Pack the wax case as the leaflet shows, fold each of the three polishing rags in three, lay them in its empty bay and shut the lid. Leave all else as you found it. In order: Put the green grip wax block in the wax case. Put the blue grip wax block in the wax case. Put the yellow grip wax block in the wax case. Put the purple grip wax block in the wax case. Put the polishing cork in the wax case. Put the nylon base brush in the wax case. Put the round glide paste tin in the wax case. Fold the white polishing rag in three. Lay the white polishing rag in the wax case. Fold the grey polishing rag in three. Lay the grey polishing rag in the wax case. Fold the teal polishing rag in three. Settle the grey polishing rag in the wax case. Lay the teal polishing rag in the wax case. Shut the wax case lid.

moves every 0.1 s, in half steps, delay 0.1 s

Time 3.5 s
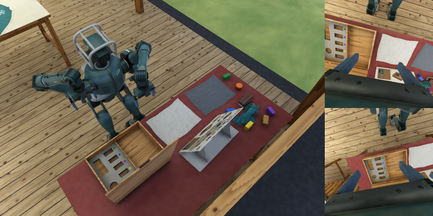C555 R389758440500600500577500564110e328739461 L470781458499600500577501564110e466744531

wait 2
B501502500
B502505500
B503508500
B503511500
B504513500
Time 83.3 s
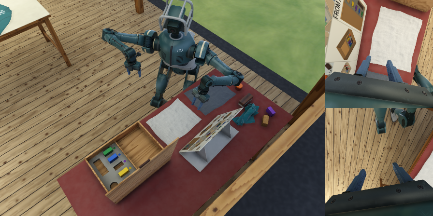C555 R441825553500600500594500467076e392778610 L552830478475594475432501573045e622811524

L587498542497480501500
L589498545497480501500
L589498545497478501500
L589496545498478499500
L589496543498478499500
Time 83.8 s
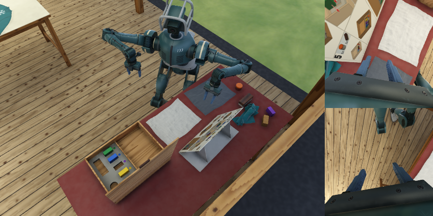C555 R441825553500600500594500467076e392778610 L577829491480592468418502557045e643802553

L589496543497480501500
L587498542497480501500e522468618
L589498545497480501500
L589498543498478499500
L589496543498478499500
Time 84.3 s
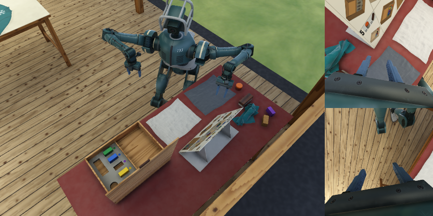C555 R441825553500600500594500467076e392778610 L600828503486591462409503541045e649794584

L590498534497478501500
L592504527497478501500
L595510511498476499500e490504553
L599514500498474499500
L599516493497474501500
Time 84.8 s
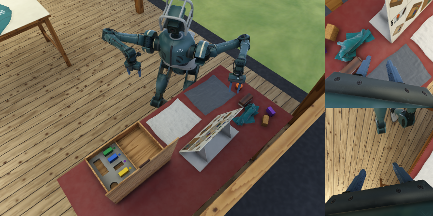C555 R441825553500600500594500467076e392778610 L625829508493590457402503521045e646793603

L599516493496474501500
L599516491496474501500
L599516491496474499500e499504502
L599516491498474499500e503508499
L599516491496474501500e502504494
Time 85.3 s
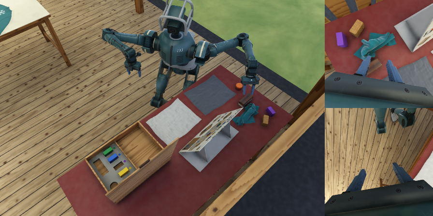C555 R441825553500600500594500467076e392778610 L651833506503589454400502497045e645794605

L599516491496474501500e504502489
L599516493496474501500e505504483
L599514493496474501500e506504481
L597518493496474499500e508508475
L590524488498476499500e510512468
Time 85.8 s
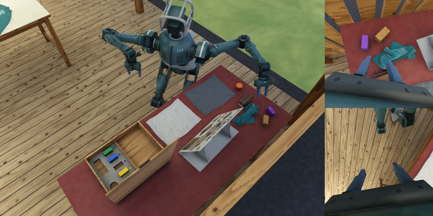C555 R441825553500600500594500467076e392778610 L677838504513587453403501474045e647795601

L577532482497478501500
L553542477498486499500
L529548474
L514542477
L505530483
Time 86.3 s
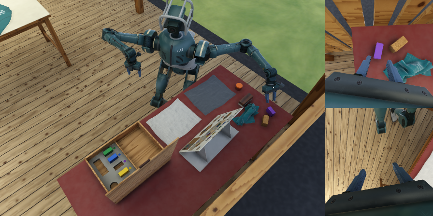C555 R441825553500600500594500467076e392777610 L689847500518587454407500464045e648797594

L502514492
L499504496
hold
hold
L504510495
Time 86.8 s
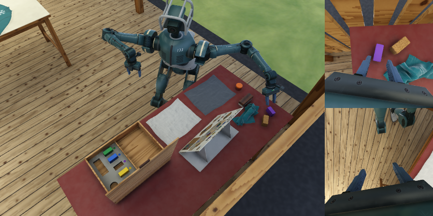C555 R441825553500600500594500467076e392777610 L690850498518587453407500464045e649798591

L506524489
L508540480
L510546474
L510546474e501518469
L508538480
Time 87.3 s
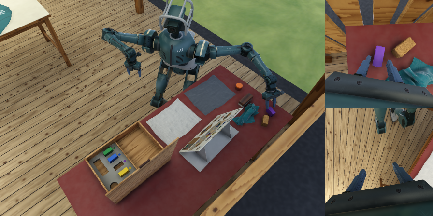C555 R441825553500600500594500467076e392777610 L692858493518587454407500464045e649800586

L507528485
L505518491
L502510494
hold
hold
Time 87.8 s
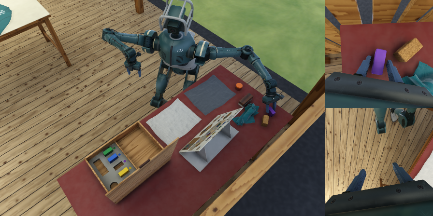C555 R441825553500600500594500467076e392778610 L693864490518587453407500464045e649802581

hold
L500500500499500502496
hold
hold
L500500500500500500496
hold
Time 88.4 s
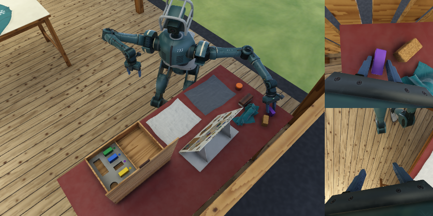C555 R441825553500600500594500467076e392778610 L693864490517587453407499464037e649802581

L500500500500500500496
hold
L500500500500500500496
hold
L500500500500500500496
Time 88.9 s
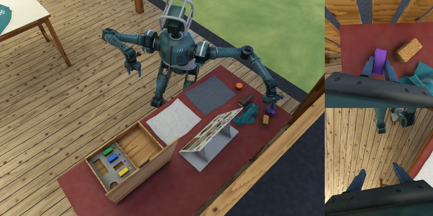C555 R441825553500600500594500467076e392778610 L693864490517587453407499464029e649802581

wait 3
L500500500500500500496
hold
hold
L499482504
L496460505
L493432508
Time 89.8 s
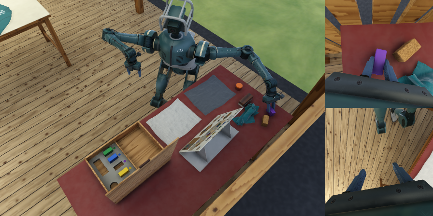C555 R441825553500600500594500467076e392778610 L693862491517587453407500464028e649802581

L486416512501500498500
L471418518501506498500e497488537
L452430525498512499500
L437442528498516499500
L427448532500518500500
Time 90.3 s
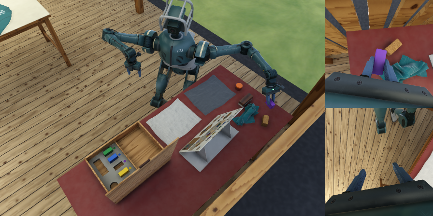C555 R441825553500600500594500467076e392778610 L685843495516586452405500469028e649799589

L421452530502518501500
L418456529501520503500e491494541
L413470525499522502500e492506539
L407484521499524502500
L402494518500526500500
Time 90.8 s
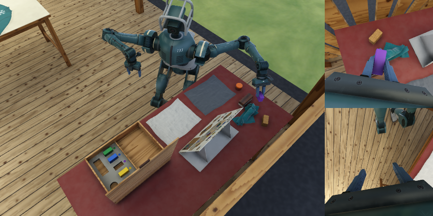C555 R441825553500600500594500467076e392778610 L664832503507586450401501487028e647796601

L400498517500528500500
L400498517499528502500e495506517
L402498518499526502500e496508513
L402498518500526500500e497506510
L400498517500526500500e499506504
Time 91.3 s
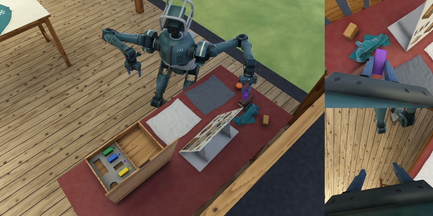C555 R441825553500600500594500467076e392778610 L638831507495586450401501510028e645797608

L400498517502526501500e503508499
L403498516501528503500
L402498518499528502500
L403498516500526500500
L403498507500524500500
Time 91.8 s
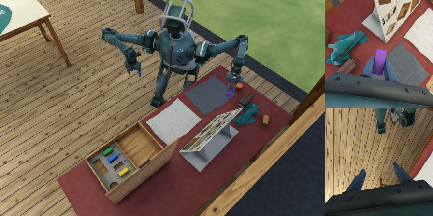C555 R441825553500600500594500467076e392778610 L612831511483586452406500534028e645798607

L404498497500524500500
L406500485500524500500e518502424
L405500476499524502500e515506404
L407498471499524502500
L407500471500524500500
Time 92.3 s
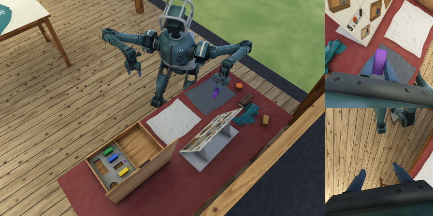C555 R441825553500600500594500467076e392778610 L587831508473586457416500553028e649798591

L407500469500522500500
L407498469500522500500
L408498471500522500500
L407498471499522502500
L410498467499520502500
